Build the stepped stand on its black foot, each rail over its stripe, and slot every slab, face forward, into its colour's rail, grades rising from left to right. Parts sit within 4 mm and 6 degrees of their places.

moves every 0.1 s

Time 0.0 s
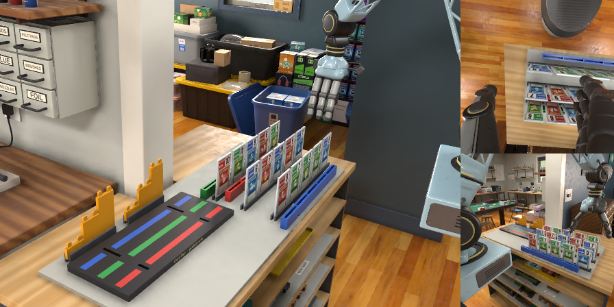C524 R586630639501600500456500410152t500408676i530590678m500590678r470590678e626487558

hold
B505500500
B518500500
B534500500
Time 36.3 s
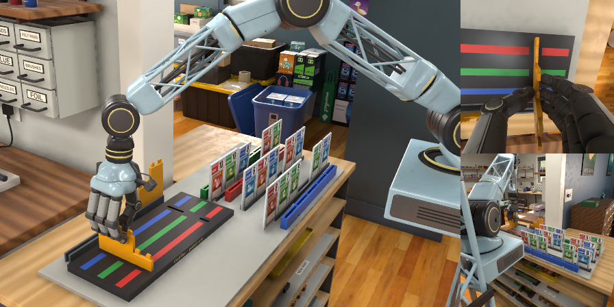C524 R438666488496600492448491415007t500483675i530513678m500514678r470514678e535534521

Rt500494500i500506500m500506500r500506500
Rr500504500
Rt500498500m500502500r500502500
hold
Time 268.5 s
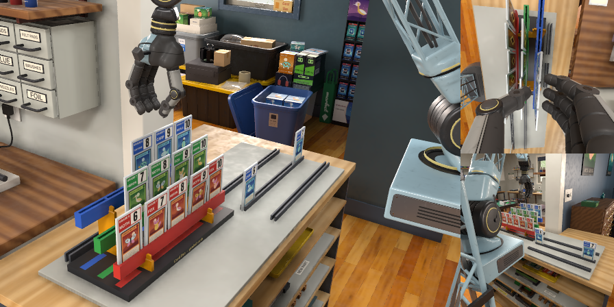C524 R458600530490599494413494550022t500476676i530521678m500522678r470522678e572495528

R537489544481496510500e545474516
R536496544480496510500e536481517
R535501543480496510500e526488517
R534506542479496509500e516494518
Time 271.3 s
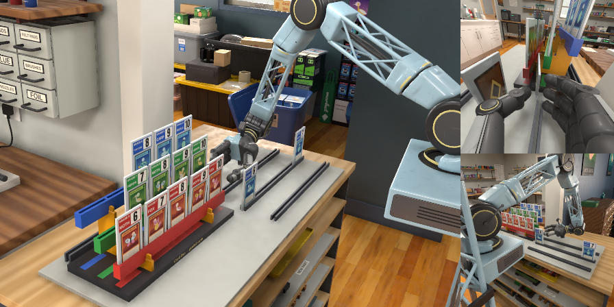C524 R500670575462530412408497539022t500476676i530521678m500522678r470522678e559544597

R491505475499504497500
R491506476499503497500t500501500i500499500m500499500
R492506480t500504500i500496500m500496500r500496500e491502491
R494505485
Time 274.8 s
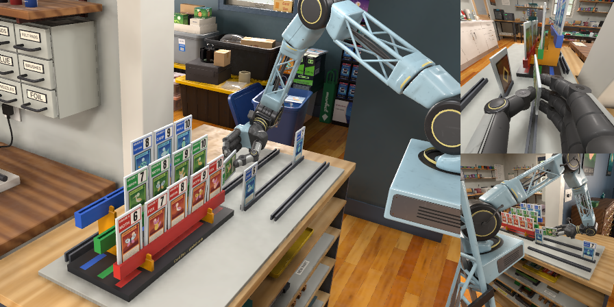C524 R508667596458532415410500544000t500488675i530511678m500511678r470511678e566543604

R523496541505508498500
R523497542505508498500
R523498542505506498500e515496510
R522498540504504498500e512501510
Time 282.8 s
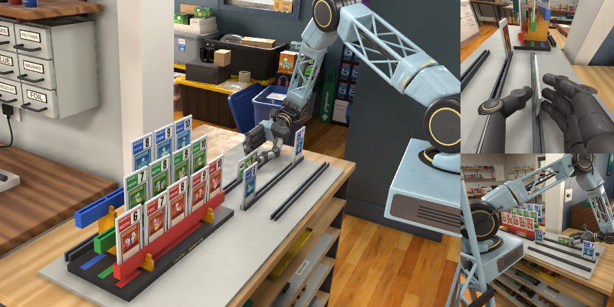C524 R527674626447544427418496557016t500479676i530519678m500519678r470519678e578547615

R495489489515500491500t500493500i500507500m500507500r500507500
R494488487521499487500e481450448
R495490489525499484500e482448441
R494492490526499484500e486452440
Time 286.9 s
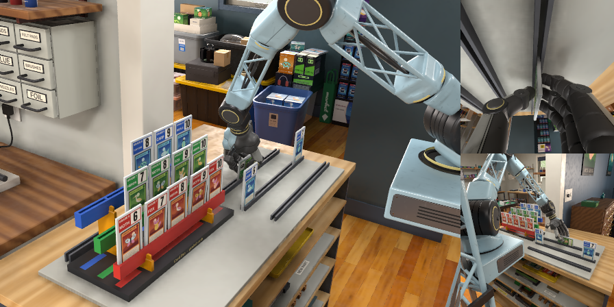C524 R518675612518586547412493547003t500485676i530511678m500511678r470511678e539528510

Rt500509496i500495498m500495498r500496498
R500500500t500521490i500490495m500491495r500491495
Rt500531482i500486492m500486492r500486492
Ri500485493
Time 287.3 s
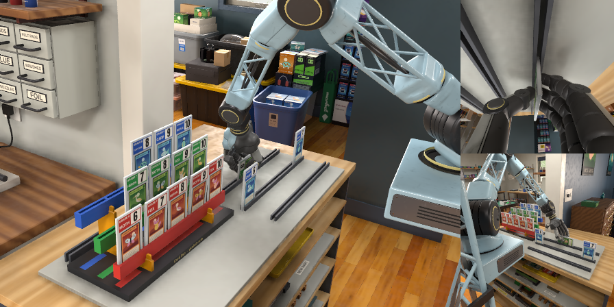C524 R518675612518586547412493547000t500487675i530510678m500510678r470510678e539528510

Rt500529484i500485493m500485493r500484493
hold
hold
R500497500499500500500
R500495501497500501500
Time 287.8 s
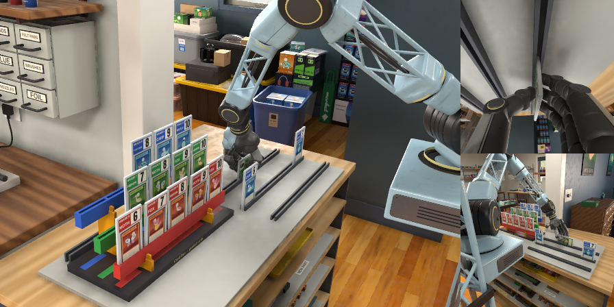C524 R518674612518587547412493547000t500487675i530510678m500510678r470510678e539527511

R501492502494500503500
R502490502491500505500
R502488502488500507500
R502487503485500508500e531466553
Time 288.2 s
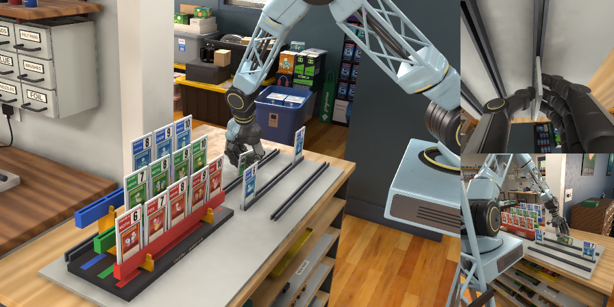C524 R519670612510593534413492548000t500487675i530510678m500510678r470510678e547517524

R502487504484500509500e532470552
R502488503484500509500e531475550
R502488503483500509500e530480548
R502490503483499509500e527486546
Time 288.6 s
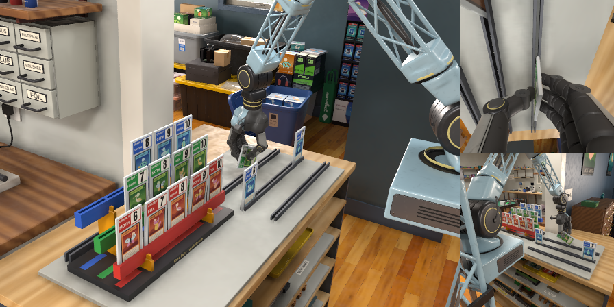C524 R519666613498599512414492550000t500487675i530510678m500510678r470510678e560506543

R502491503482499509500e524491542
R501492503482500510500e519496538
R501494504482500510500e517500538
R502495504482500510500e517503541
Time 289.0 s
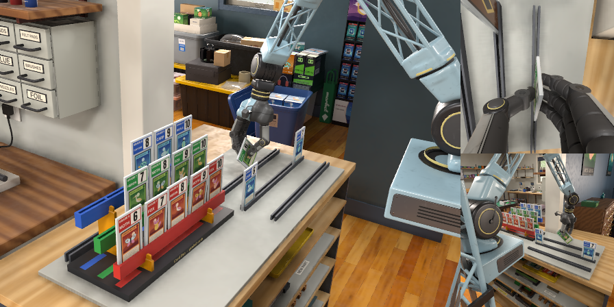C524 R519663614484598488414492551000t500487675i530510678m500510678r470510678e569504559

R502497504482500509500
R502498503482500510500
R502500503482500510500
R502500504482499510500
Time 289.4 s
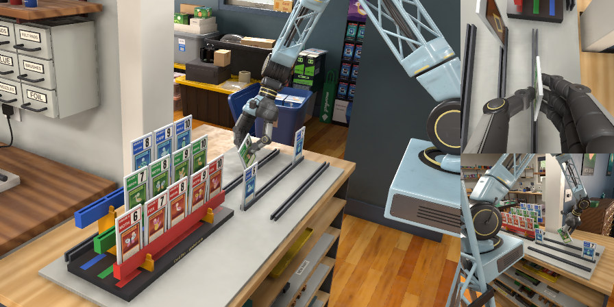C524 R520662614471589465415493553000t500487675i530510678m500510678r470510678e576507575

R502502503482499510500
R501504502482500509500
R502506503483500509500
R502506503484500509500
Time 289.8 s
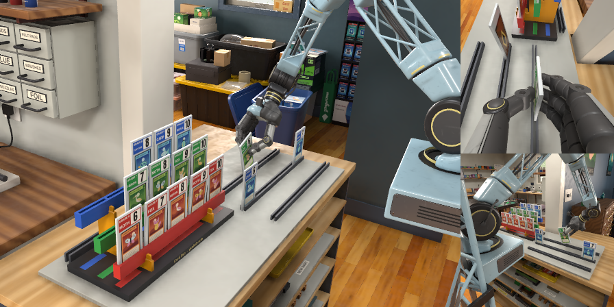C524 R520663615460574445416494554000t500487675i530510678m500510678r470510678e580516592

R502506502485500508500
R501506501487500506500
R500506500489500506500
R501506500491500505500
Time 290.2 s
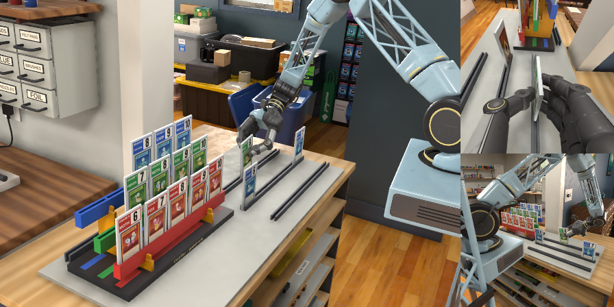C524 R520665615453559434416495555000t500487675i530510678m500510678r470510678e583525604

R501505501492500504500
R501504501493500503500
R501504500495500503500e499513509
R500503500
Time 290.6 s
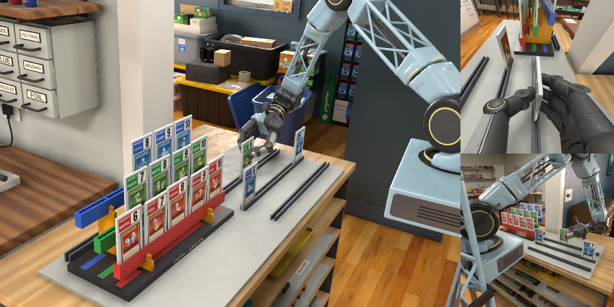C524 R521667615451551429417496555000t500487675i530510678m500510678r470510678e584532609

R500502499
R500501500499500500500
hold
hold
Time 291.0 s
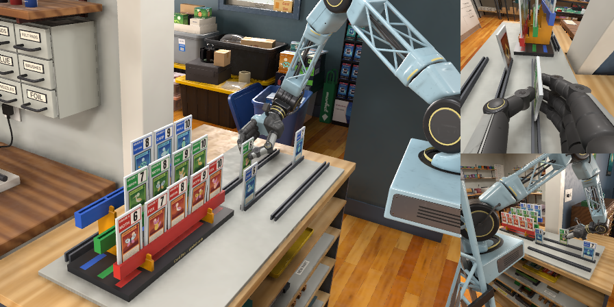C524 R521667615451550429417496555000t500487675i530510678m500510678r470510678e583533610

hold
Rt500516493i500491497m500491497r500491497
Rt500502500i500499500m500499500r500499500
Rt500499500i500501500m500501500r500501500
hold
Rt500500499i500501499m500501499r500500499
Rt500500499r500501499
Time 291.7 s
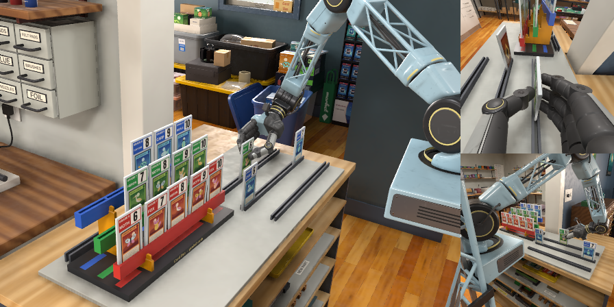C524 R521667615451550429417496555004t500485675i530512678m500512678r470512678e583533610

Rt500496499i500504499m500504499r500504499
Rt500492500i500508500m500507500r500508500
Ri500507501r500506501
Rt500497501
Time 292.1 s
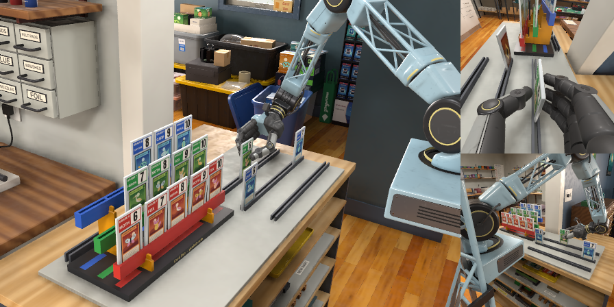C524 R521667615451550429417496555017t500478675i530519678m500518678r470519678e583533610

hold
hold
hold
R500499499504500498500t500499500i500501500m500501500r500501500
R499499498509500495500
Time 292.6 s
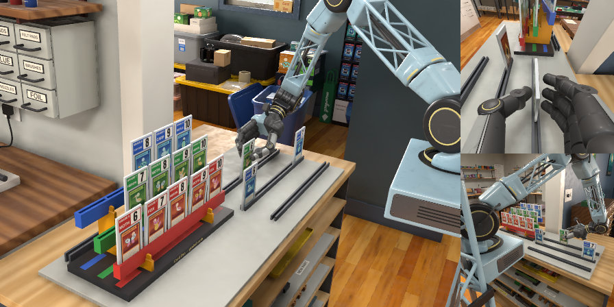C524 R521667615451552430417496555018t500478676i530519678m500519678r470519678e583532609

R498497496517500491500
R498497495523500487500
R497496494527500485500e495455450
R497497493529500484500e502457452
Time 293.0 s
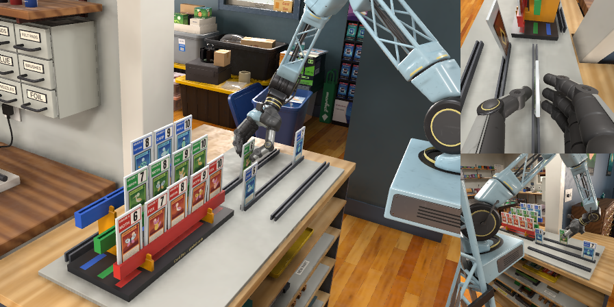C524 R520667614462577449416495554019t500478676i530520678m500520678r470520678e579517593

R497497494529500484500e502463453
R497497494528500484500e495471451
R496497494525500486500e488480453
R496498496521500489500e484487456
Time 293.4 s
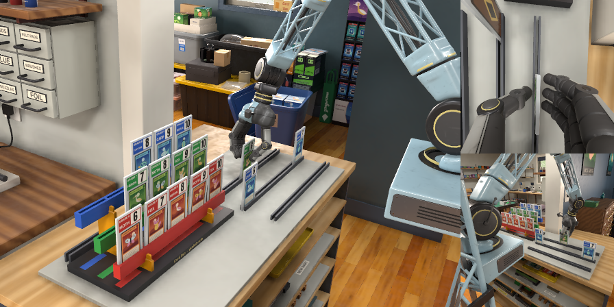C524 R519667612482597482414494551019t500477676i530520678m500520678r470520678e578505575

R497500496518500491500e481493459
R498501497514500492500e480498463
R498500497510500494500
hold
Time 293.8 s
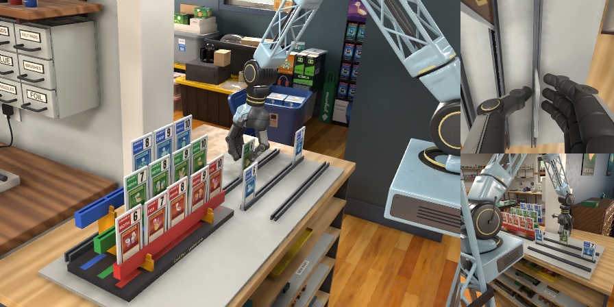C524 R518666612493600502414493550019t500477676i530520678m500520678r470520678e571503561

R500500500502500499500
hold
hold
hold
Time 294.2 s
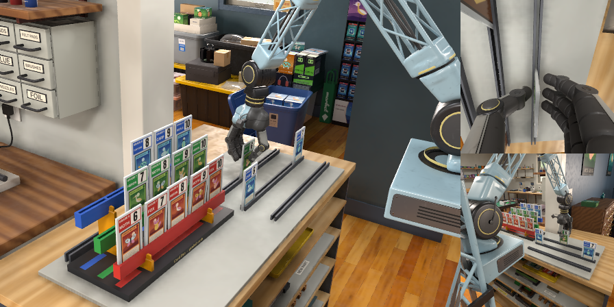C524 R518666612494600503414493550019t500477676i530520678m500520678r470520678e570503559

R502500501500499500500t500503500i500496500m500497500r500496500
R503500502500498500500t500504499i500498499m500499500r500498499
Rt500513495i500493497m500494498r500493497
Rt500502500i500497500m500498500r500497500
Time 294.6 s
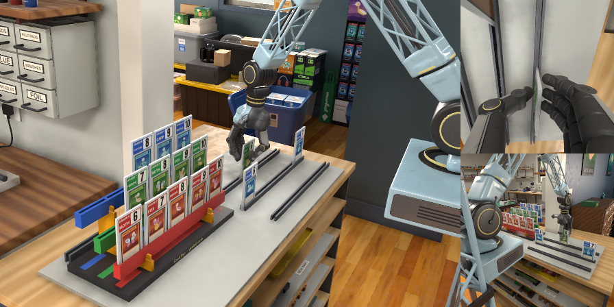C524 R519667612494600503413493548012t500482675i530517677m500518677r470517677e570503560

R500500500t500502501i500497501m500497501r500497501
Rt500500502i500498501m500498501r500498501
Rt500502501i500496500m500496500r500496500
Rt500504501i500495500m500495500r500495500
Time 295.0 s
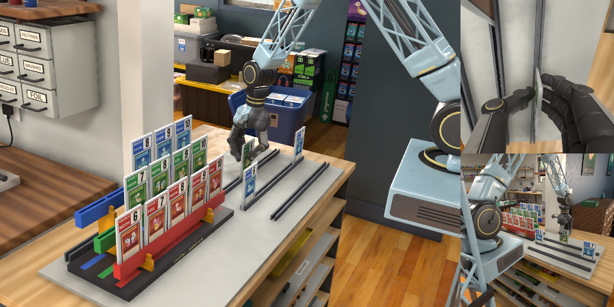C524 R519667612494600503413493548007t500484675i530514678m500515678r470514678e570503560

Rt500504500m500495500
Rt500499500i500501500m500495500r500501500
Rt500506498i500497499m500498499r500497499
Rt500517492i500491496m500493496r500491496
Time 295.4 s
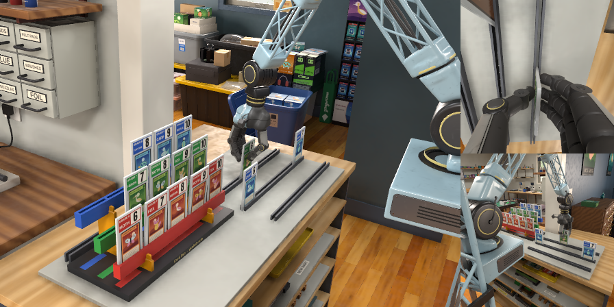C524 R519666612494600503413493548002t500485676i530512678m500511678r470511678e570503560

Rt500528486i500485494m500487494r500485494
Rt500530483i500483493m500484493r500484493
Rr500484493
hold
Rt500528484
hold
R500498500
R500489500
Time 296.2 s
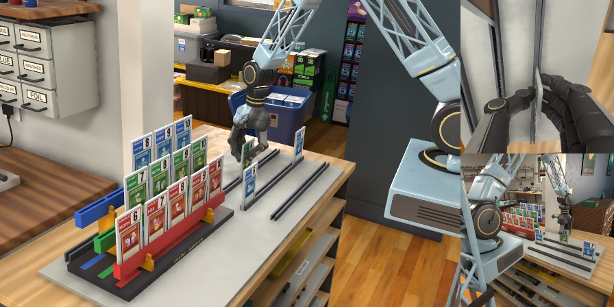C524 R519667612494600503413493548000t500488675i530511678m500511678r470510678e570503560

R500476499
R499459496
R497446493
R493439487
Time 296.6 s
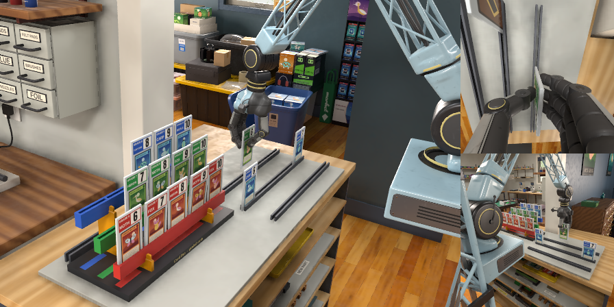C524 R518651611493600503413493548000t500488675i530511678m500511678r470510678e578495553

R489438479
R484441471
R481445465
R477450459
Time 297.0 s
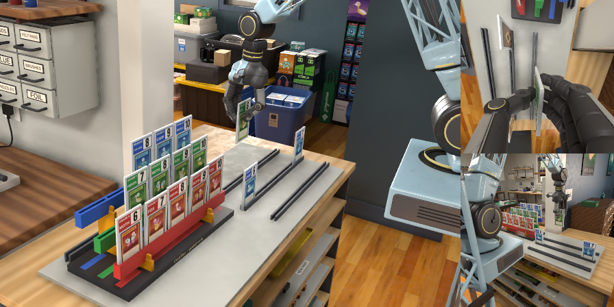C524 R512626600493600504413492548000t500488675i530511678m500511678r470510678e589486540

R475455455
R472461451500501500500
R471465449
R470469447e502498479
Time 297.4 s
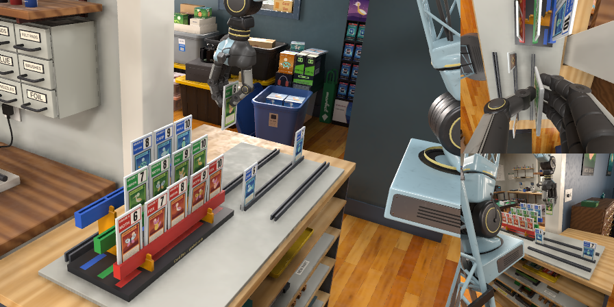C524 R500608580493600504413492549000t500488675i530511678m500511678r470510678e595482530

R470472446
R469476444500500500500
R468479443
R468481442
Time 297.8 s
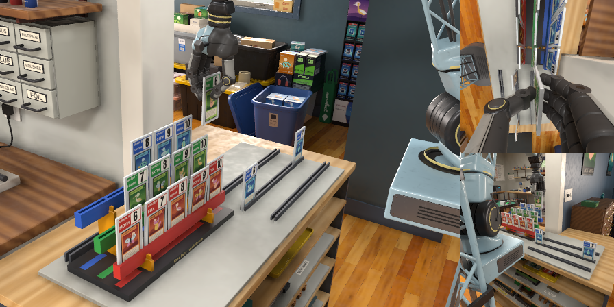C524 R486598557493600505414492550000t500488675i530511678m500511678r470510678e593483522

R468483442
R468484443500501500500
R467484442
R467485441
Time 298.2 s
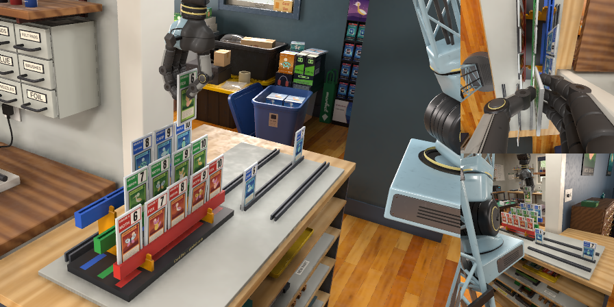C524 R472590533494600506414492550000t500488675i530511678m500511678r470510678e586486515

R467486442
R467488442500500501500
R467490442e475518475
R467494441e472521473
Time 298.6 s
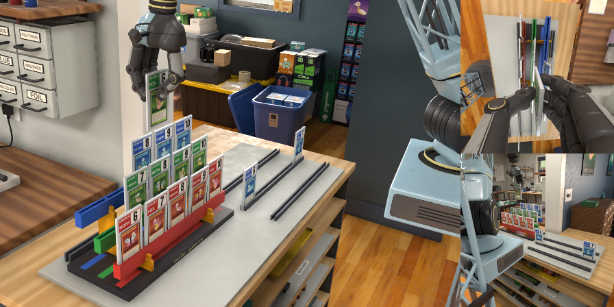C524 R459586511493600506414491550000t500488675i530511678m500511678r470510678e576493506

R467499441
R467509442
R469519446500501501500
R476535458
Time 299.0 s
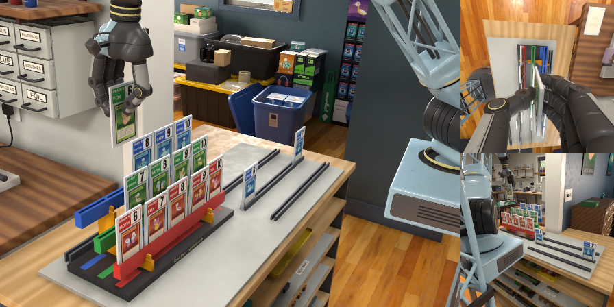C524 R443588484493600507414491551000t500488675i530511678m500511678r470510678e562505496

R484549471
R492560487
R498565497
R501564501
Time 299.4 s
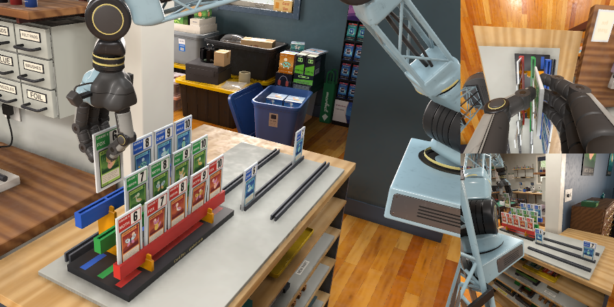C524 R438612476493600507415491551000t500488675i530511678m500511678r470510678e554514491

R501558502
R501545502
R501531502
R501517501
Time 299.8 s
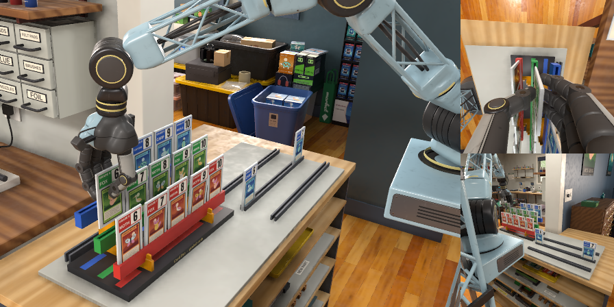C524 R438632476493600506415491551000t500488675i530511678m500511678r470510678e550519489

R500508501
R500503501
R501502501
hold
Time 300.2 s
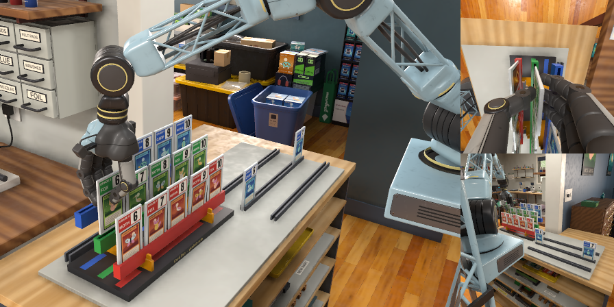C524 R438635476493600506415490551000t500488675i530511678m500511678r470510678e549520489

hold
R500499500t500527485i500483492r500483492
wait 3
R499499499499500499500
R498498498499499498500
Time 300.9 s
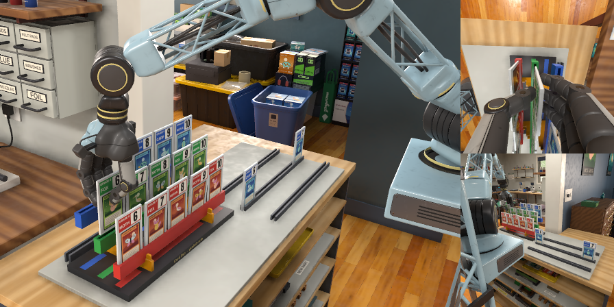C524 R438635476493600506415491551000t500488675i530510678m500510678r470510678e549520489

R498499498
R500503498
R500505499
R500505500
